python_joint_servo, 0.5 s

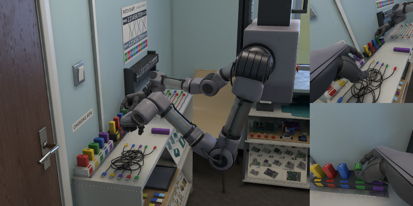R joints 42 12 52 58 -56 -4, 715 -241 80, 10 71 -69, 99 -6 8, 0, tips 21 45 123, 23 77 128, 5 34 76, -11 32 67, -26 33 61. L joints 10 -4 122 33 -88 -12, 499 124 154, 7 -40 -91, -86 44 -26, 15, tips 21 -35 124, 25 -95 126, 5 -35 76, -11 -33 67, -26 -32 61. Torso joints 457. Base. Camera -91 1417 785, 34 -88 -34, -93 -36 -3
right.servo_j([0.730, 0.215, 0.904, 1.006, -0.972, -0.068])
right.gripper.move(0.000)
right.move_thumb(0.021, 0.045, 0.123)
right.move_index(0.023, 0.077, 0.128)
right.move_middle(0.005, 0.034, 0.076)
right.move_ring(-0.011, 0.032, 0.067)
right.move_little(-0.026, 0.033, 0.061)
left.servo_j([0.170, -0.066, 2.126, 0.571, -1.539, -0.204])
left.gripper.move(0.015)
left.move_thumb(0.021, -0.035, 0.124)
left.move_index(0.025, -0.095, 0.126)
left.move_middle(0.005, -0.035, 0.076)
left.move_ring(-0.011, -0.033, 0.067)
left.move_little(-0.026, -0.032, 0.061)
torso.move(0.457)
base.move(0.000, 0.000, 0.000)

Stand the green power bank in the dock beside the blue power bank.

right.servo_j([0.730, 0.215, 0.905, 1.005, -0.972, -0.067])
right.gripper.move(0.019)
right.move_thumb(0.021, 0.027, 0.125)
right.move_index(0.023, 0.081, 0.126)
right.move_middle(0.005, 0.034, 0.077)
right.move_ring(-0.010, 0.032, 0.068)
left.move_thumb(0.021, -0.034, 0.125)
left.move_ring(-0.010, -0.033, 0.068)
left.move_little(-0.026, -0.032, 0.062)
